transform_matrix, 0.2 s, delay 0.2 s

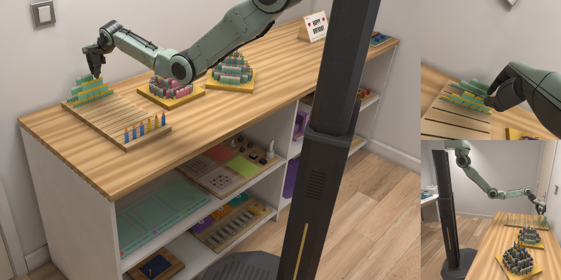R 824 -217 148, 13 -7 -99, 83 -54 14, 0, tips 19 42 149, 22 69 150, 8 52 90, -13 49 80. Base. Camera -168 1098 914, 29 -78 -56, -93 -37 4
matrix: 0.549 0.827 0.125 0.824 0.836 -0.545 -0.068 -0.217 0.012 0.142 -0.990 0.148; gripper: 0.000; thumb: 0.019 0.042 0.149; index: 0.022 0.069 0.150; middle: 0.008 0.052 0.090; ring: -0.013 0.049 0.080
base: 0.000 0.000 0.000

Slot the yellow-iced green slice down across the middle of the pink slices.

matrix: 0.550 0.825 0.127 0.823 0.835 -0.546 -0.067 -0.217 0.014 0.143 -0.990 0.135; thumb: 0.020 0.042 0.149; ring: -0.014 0.049 0.079
